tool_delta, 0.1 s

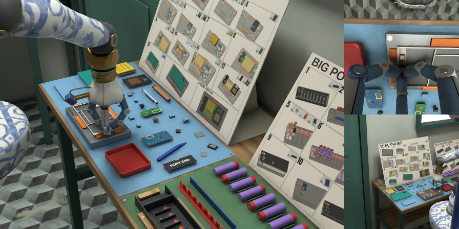R -163 686 1018, 0 100 0, 0 0 100, 5, tips 0 -11 133, 9 7 134, -7 5 133. Base. Camera 717, 0 53 85, 100 0 0

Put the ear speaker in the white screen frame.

R500500500500500500497t500501499i499499500m501500500
